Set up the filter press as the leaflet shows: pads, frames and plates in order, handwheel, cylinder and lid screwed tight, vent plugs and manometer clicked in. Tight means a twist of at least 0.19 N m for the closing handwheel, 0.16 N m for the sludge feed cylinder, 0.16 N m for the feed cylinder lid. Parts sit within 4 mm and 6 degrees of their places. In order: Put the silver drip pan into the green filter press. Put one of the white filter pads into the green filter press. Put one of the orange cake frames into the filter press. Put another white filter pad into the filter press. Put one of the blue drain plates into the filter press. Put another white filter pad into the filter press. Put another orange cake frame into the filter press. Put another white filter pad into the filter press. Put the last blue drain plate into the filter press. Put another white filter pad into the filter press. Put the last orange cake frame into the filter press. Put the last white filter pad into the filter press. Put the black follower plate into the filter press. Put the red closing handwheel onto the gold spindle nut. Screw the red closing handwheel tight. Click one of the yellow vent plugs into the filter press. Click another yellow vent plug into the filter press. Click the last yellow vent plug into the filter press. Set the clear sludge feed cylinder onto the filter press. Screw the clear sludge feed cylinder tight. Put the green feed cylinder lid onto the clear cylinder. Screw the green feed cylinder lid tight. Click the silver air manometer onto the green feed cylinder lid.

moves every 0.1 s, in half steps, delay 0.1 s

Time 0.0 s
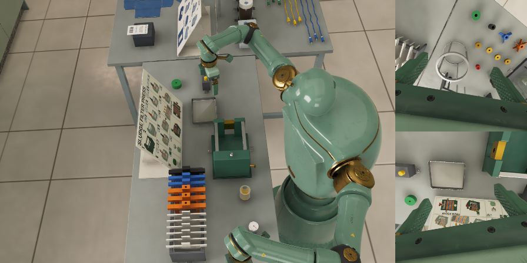C555 R490829546499600500532500405110e534804596 L511825347500600501533501405110e580787339

hold
R502494500 L502492500
R502480501e502484500 L502478501e505476505
R502462501e504464501 L502460501e506454509
R504448501500500502500e504454499 L505446503499500502500e507442511
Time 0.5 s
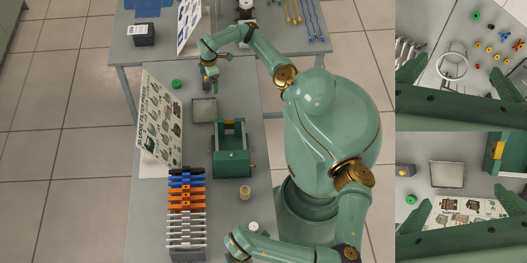C555 R490824546499600500532500405110e534801595 L511818347500600501533501405110e581782340

R504444499e500454498 L504446501e505442511
R500444500500500500500e500450498 L500446500e501444514
R498450500e500452498 L498450499e499448513
R500458500e500458498 L500458500e498454511
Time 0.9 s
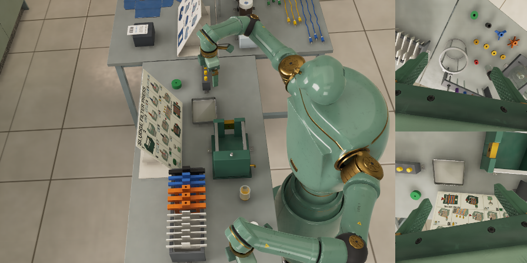C555 R490812546499600500532500405110e534790595 L511807347500600500533501406110e581769343

R500472498e502464500 L500472500500500500500e500464508
R498486499500500500500e504472501 Le499478504
hold
L500500500
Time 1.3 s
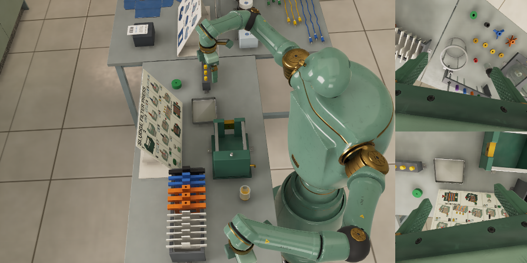C555 R490810546499600500532500405110e535785595 L511805347500600501533500406110e581764344

L500500500500500500500
hold
R502498500500500500460 L502498501500502500460
R501504485500492500460 L511506503500512500460
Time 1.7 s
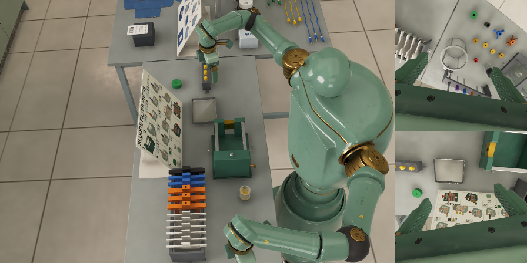C555 R490810545499600500533500406090e535785595 L511805347500600501531500405084e581765344

R498512467500484500460 L523516509500524500460
R496524441500472500476 L537532516500542500480
R495534419500460500500e448512463 L550544521500560500500
R492540401500452500500e436510450 L559552525500570500500
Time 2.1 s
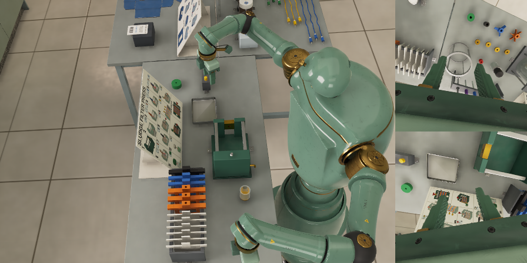C555 R489815534500600500550500414050e527787590 L518812350500600500503500400050e588770340

R492542391500446500500e429516437 L562554528501574498500
R493546386500444500500 L565556530501576498500
R491546385498444500500 L564556528500576500500
R493546384498444500500e438536412 L564556528500576500500
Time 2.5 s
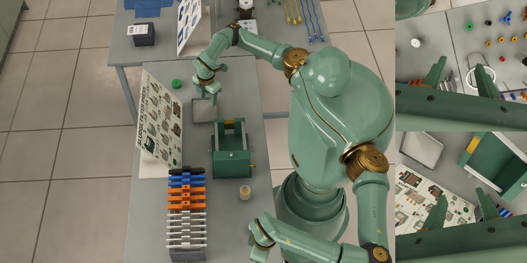C555 R487824511500600500580500440050e512793575 L532824356500600500450500414050e600778336

R493546384498444500500 L565556530500576498500
R493546386498444500500 L560552529501574498500
R493548388500444500500 L556548526502568500500
R493544397500448500500 L544538520500552500500
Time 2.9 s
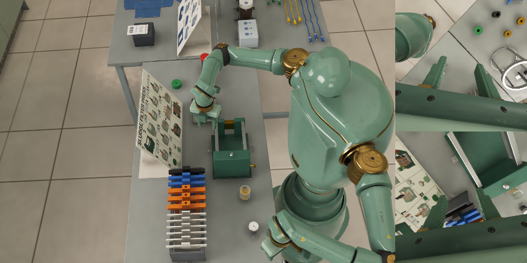C555 R485834486500600501598500478050e502801553 L544835362500600500412500452050e610785334

R494538407498454500500 L532526513500536500500
R493528430498464500500e492526434 L516512508500518500500
R495520456498476500500
R499510478499488502500
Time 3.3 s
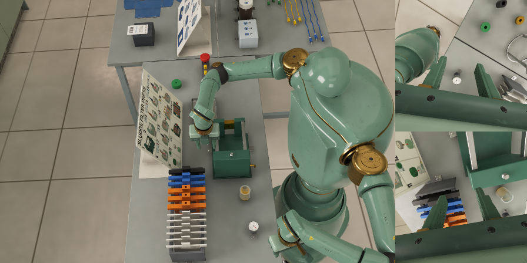C555 R484841471501600501600499505050e499807538 L549839364500600499405499468050e614786334

hold
hold
R500498500
hold
B494498499
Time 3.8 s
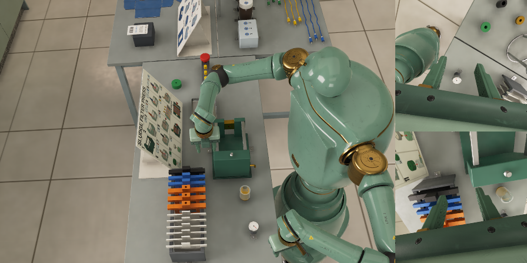C555 R484841470500600500600500507050e499808537 L549839364500600499405500468050e614786334

B483493498
L505496503500500500500 B471488496
B460483495
B452480494
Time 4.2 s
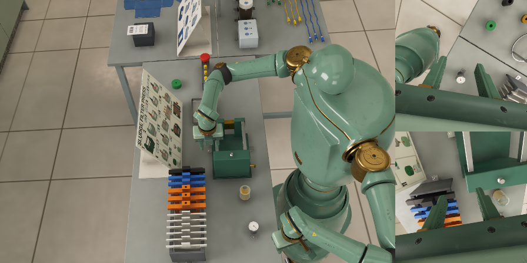C555 R491841477500600501600500506050e509808546 L555839371500600500405500468050e622786342

B447478493
L502500501 B445477492
B447478493
B452480494
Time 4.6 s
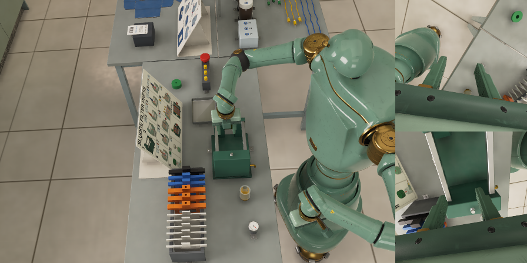C555 R510841496500600500600500504050e529808565 L571839388500600500405500470050e637786358

B461483495
B472488496
B484493498
hold
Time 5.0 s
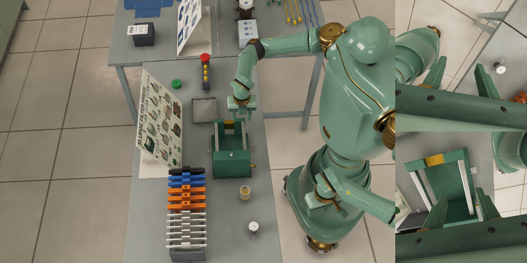C555 R523841508499600500600501502050e541808575 L583838400500600499404500472050e646786367

hold
hold
hold
hold
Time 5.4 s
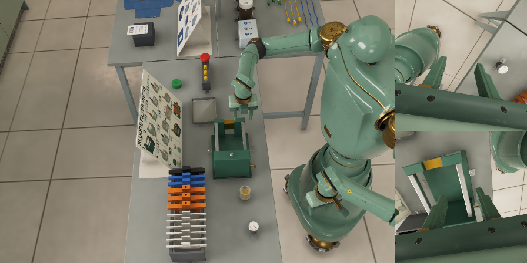C555 R522841508500600500600500502050e541808575 L583839400500600500404500472050e646786367

R493510514500500500480
R483524531
R472542556
R463554575
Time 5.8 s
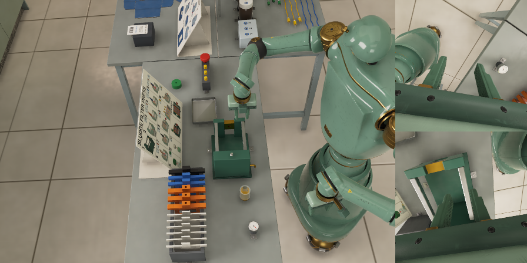C555 R520845512500600500600500503030e543812580 L583839400500600500404500472050e646786367

R457564587e538554548
R456568589500498500500e541556543
R456570589e540550538
R454568591e539540532
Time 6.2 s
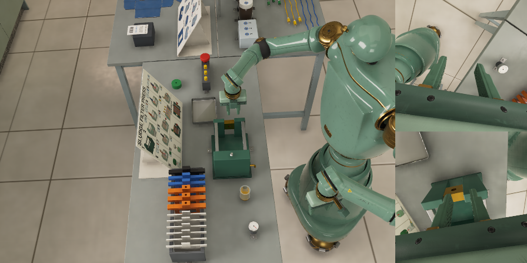C555 R510859530500600500600500503030e551823589 L583839400500600500404500472050e646786367

R454568591e535534524
R456566589e529528518
R457564585e521524511
R459560578
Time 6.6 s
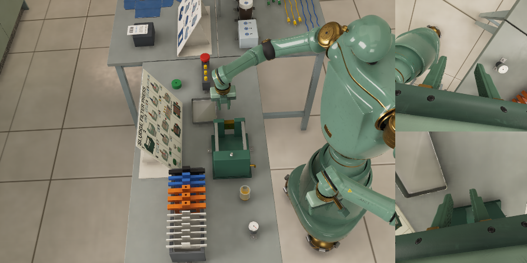C555 R499875551500600499600500503030e558829593 L583839400500600500404500472050e646786367

R471546560
R481528540500498502500
R490512519
hold
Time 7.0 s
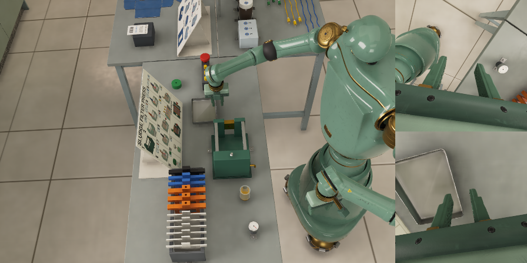C555 R494882561500600499600500504030e559830594 L583839400500600500404500472050e646786367

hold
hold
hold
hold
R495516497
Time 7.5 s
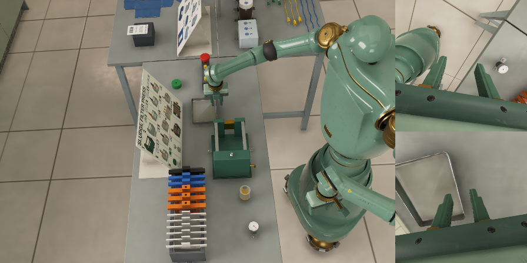C555 R494882561499600500600501504030e559830594 L583839400500600500404500472050e646786367

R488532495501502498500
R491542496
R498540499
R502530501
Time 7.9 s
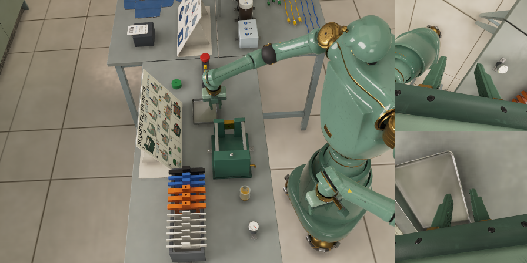C555 R492890560501600500600499503030e558832589 L583839400500600500404500472050e646786367

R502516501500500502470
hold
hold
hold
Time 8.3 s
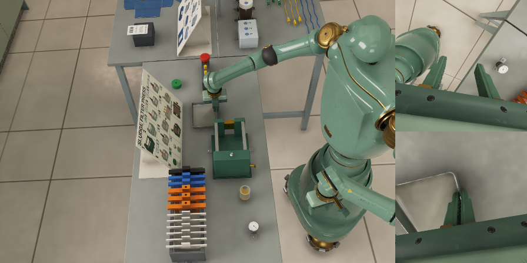C555 R492892560500600501600500503003e559833589 L583839400500600500404500472050e646786367

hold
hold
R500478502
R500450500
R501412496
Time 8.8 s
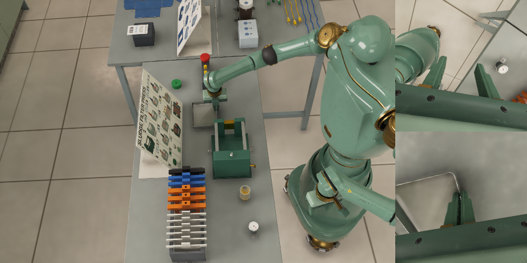C555 R492887560500600500600499504003e558832591 L583839400500600500404500472050e646786367

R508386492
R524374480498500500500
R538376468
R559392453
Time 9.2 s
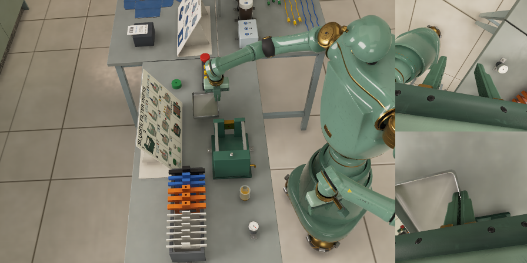C555 R499860555499600500600501503003e556823597 L583839400500600500404500472050e646786367

R576416440500502498500
R595446432
R605468425500502498500
R611482424
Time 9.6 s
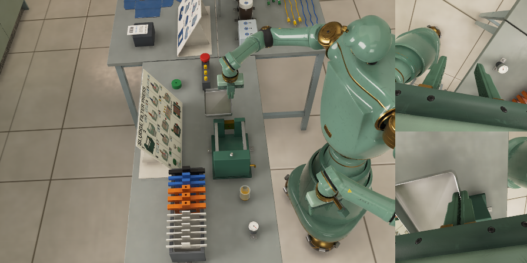C555 R520850540500600501600500502003e554815601 L583839400500600500404500472050e646786367

R614490425498500499500e488496484
R616498427e488506474
R618504428e483508463
R618512434e480510453
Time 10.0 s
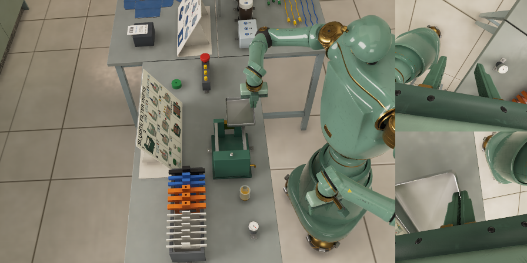C555 R544851525500600501600500502003e551815596 L583839400500600500404500472050e646786367

R618522436e480520441
R610536434e485534430
R595552434e497548420
R565570437498500500500e516566430
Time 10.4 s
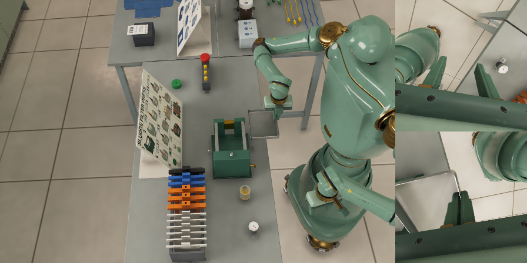C555 R565861512501600501600499502003e548821582 L583839400500600500404500472050e646786367

R533586443e536580446
R504598448e552586461
R485600454500500502500e561578471
R480580468e551558479
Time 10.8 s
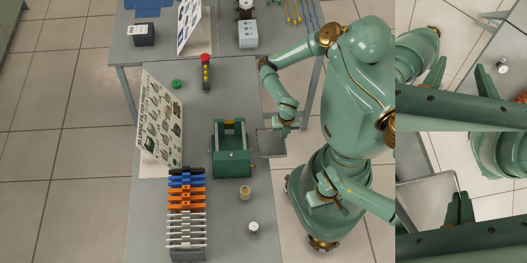C555 R566879502501600501600499502003e557838572 L583839400500600500404500472050e646786367

R483554480
R489526490
hold
hold
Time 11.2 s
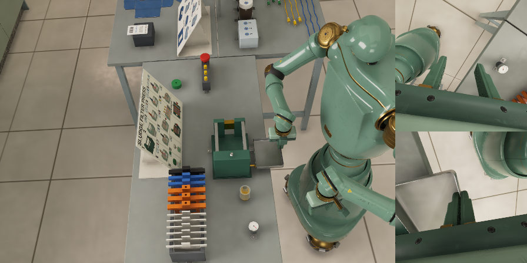C555 R564886499501600501600499502003e562843570 L583839400500600500404500472050e646786367

hold
R492498518
R488498534499504504500
R478500536
R472500527
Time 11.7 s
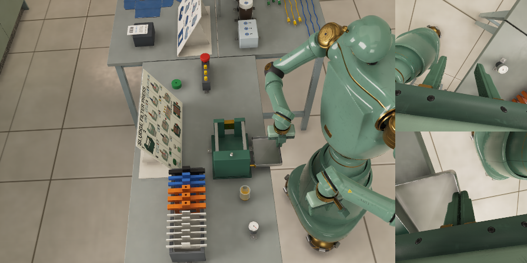C555 R561886504499600500600501501003e562842576 L583839400500600500404500472050e646786367

R454502515500500502500
R439504504
R430502500
R434502500e496498491
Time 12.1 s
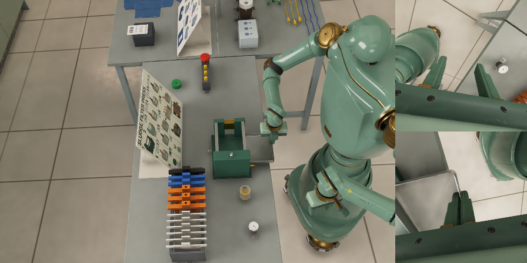C555 R551887506499600501600501501003e560840577 L583839400500600500404500472050e646786367

R452506499
R473512500500500502518
R488508501
hold
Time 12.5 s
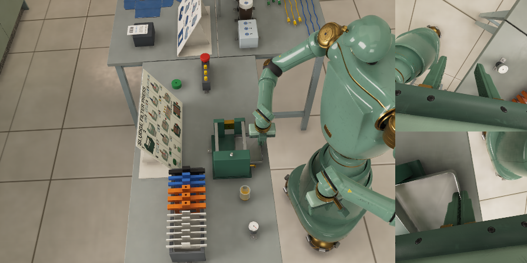C555 R541889506498600501600502501021e560840575 L583839400500600500404500472050e646786367

hold
R501498498
R501496479498500499500
R499494463
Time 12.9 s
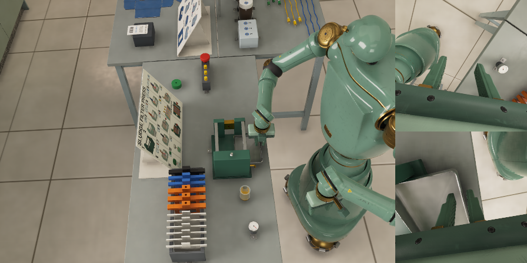C555 R542889504499600500600501501021e560840574 L583839400500600500404500472050e646786367

R496492466499500504500
R492492477499500515500
R483494490498498533500
R475496498498498552500
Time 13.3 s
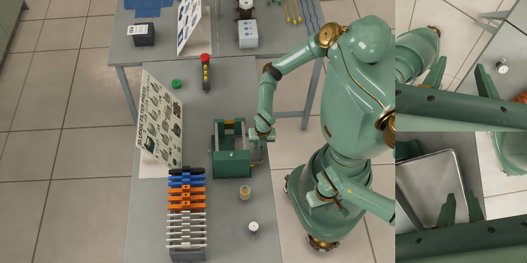C555 R539887499482598499598518501021e560841570 L583839400500600500404500472050e646786367

R471496501501500562500
R469494499500500566500
R469492499500498566500
R471492501499498564500
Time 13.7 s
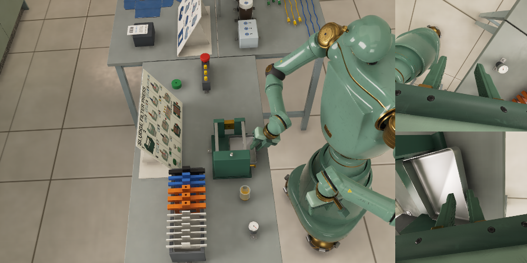C555 R532886499439579499579561501021e564844572 L583839400500600500404500472050e646786367

R477494499499500554500
R484496500498500544500
R490498500500498525500
R498498500500498508500
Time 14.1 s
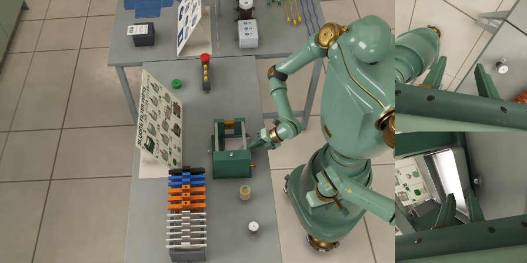C555 R529886498421562498562579500021e566846571 L583839400500600500404500472050e646786367

hold
R500500500
R498500500
R492500500
R484500502
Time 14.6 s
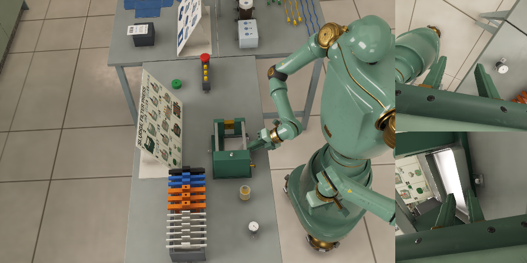C555 R528886498421561498561579500021e565846571 L583839400500600500404500472050e646786367

R480500501
R477498499
R479498499
R482500500
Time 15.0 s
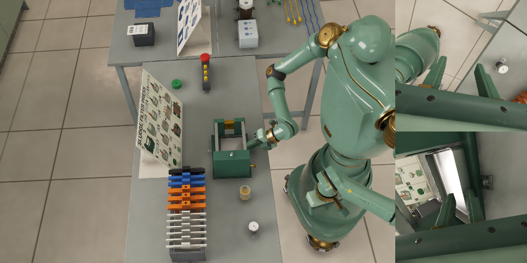C555 R523886498421561498561579500021e563844571 L583839400500600500404500472050e646786367

R490500500
hold
R500498500
hold
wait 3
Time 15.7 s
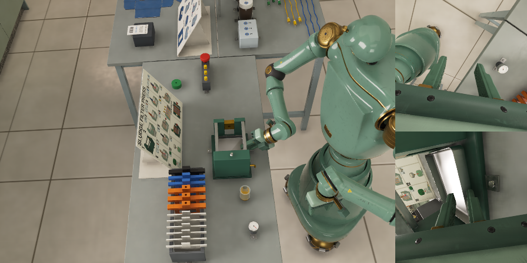C555 R522886498421561498561579500021e563843571 L583839400500600500404500472050e646786367

R502500501
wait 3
R516486500e502502500
R533472500e508508500
R541462500501502496500e515514501
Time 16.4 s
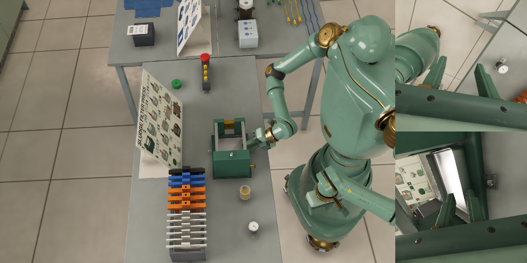C555 R527882499421562498562579501021e563844572 L583839400500600500404500472050e646786367

R541456500501502485500
R531448501500502465500
R521442501502502448500
R515444501503500446500e509512463
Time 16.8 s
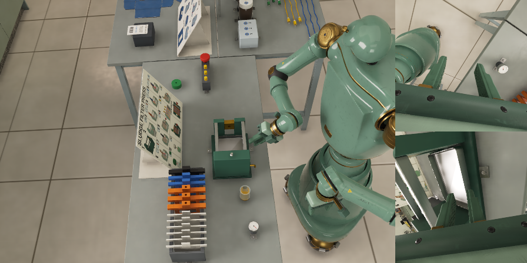C555 R533872499437578499578563500021e567847570 L583839400500600500404500472050e646786367

R510452500502500450500e503506454
R506456499501502452500e478484462
R505450497500500451500e421430490
R505440497501500444500e386380513
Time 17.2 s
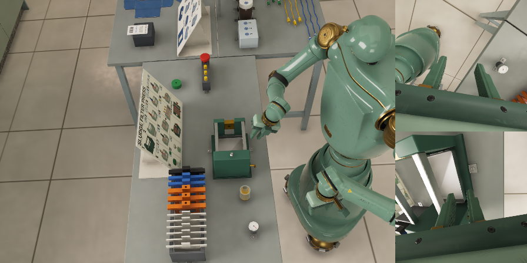C555 R535862498469595499595531502021e560842564 L583839400500600500404500472050e646786367

R507442502501502446500e403378517
R507452502500502457500e439410513
R504472501500502473500e469450508
R502486500
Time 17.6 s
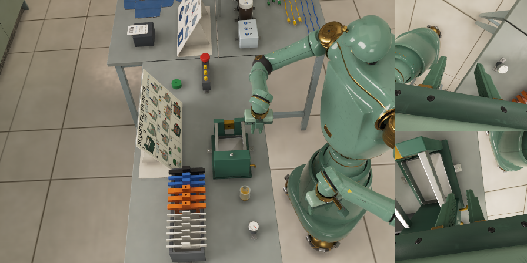C555 R536853499499600501600501501021e546823566 L583839400500600500404500472050e646786367

hold
hold
R500500502
B501500499
B503500497
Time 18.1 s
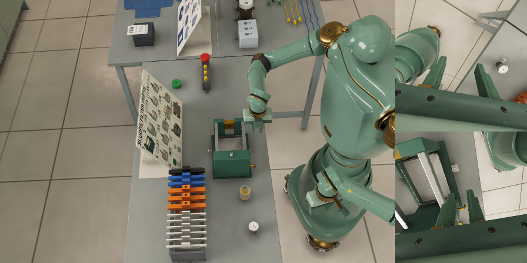C555 R536852499500600500600500501021e545822566 L583839400500600500404500472050e646786367

B506500495
B510501493
B514501490
B517501487
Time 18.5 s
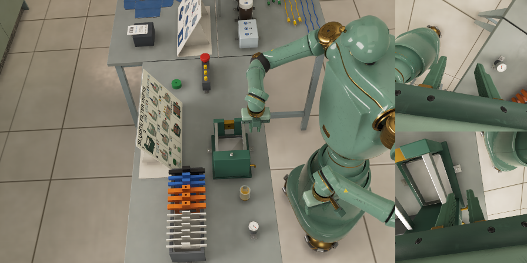C555 R533852500500600500600500499021e543822567 L578839400500600500404500473050e639786366

B520502485
B522502483
B524502482
B526502481
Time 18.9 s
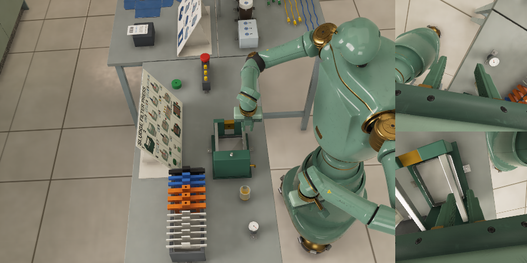C555 R523852502500600500600500494021e537822569 L563839400500600500402500478050e624786363

B527502479
B528502478
B529502479
B529502479
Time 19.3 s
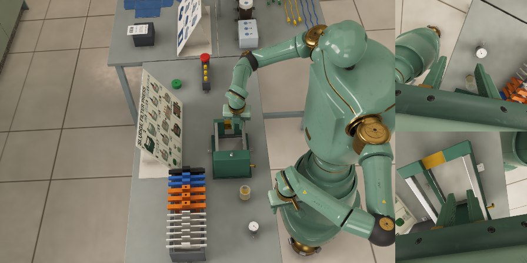C555 R513852506500600500599500488021e530822572 L547839401500600500401500484050e603786361

B528502479
B527502479
B525501480
B523501482
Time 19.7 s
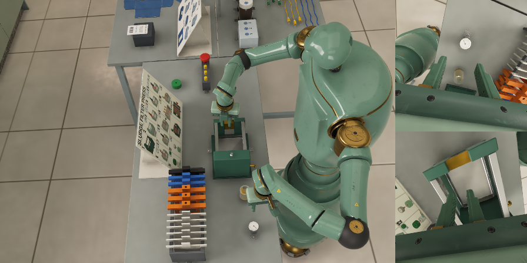C555 R502852510500600501598500482021e523822575 L529839404500600500400500490050e583786360

B522502484
B519502486
B516501488
B513501490
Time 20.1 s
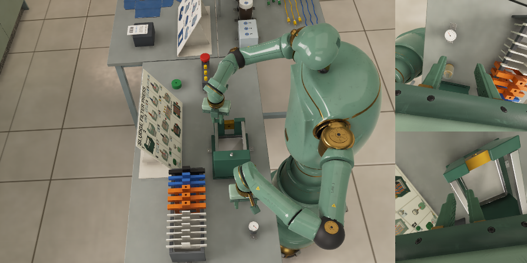C555 R493852514500600501597500477021e518822577 L515839407500600500400500495050e569786360

B510501493
B506501495
hold
hold
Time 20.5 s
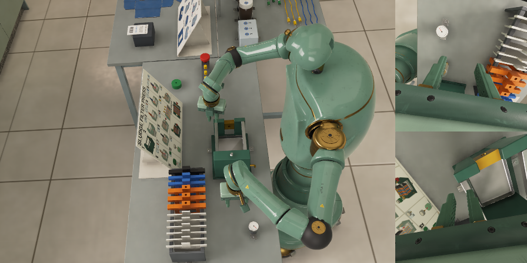C555 R490853515500600501597500476021e517822578 L511839408500600500400500497050e564786360

hold
hold
hold
R507494521500498500500 L480506503500500500496
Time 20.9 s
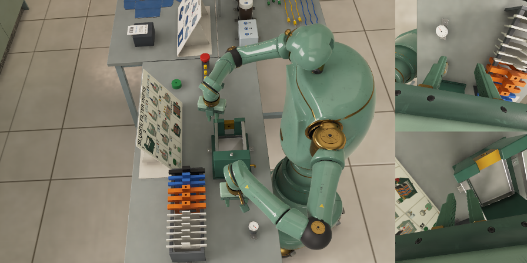C555 R491852515500600501597500476021e517822578 L511839408500600500400500497050e564786360

R514488548500494500500e507474556 L456514506
R520480582500490500500e520458590 L425524512
R526474609500486500500 L399532514
R532472624500486498500 L384536516
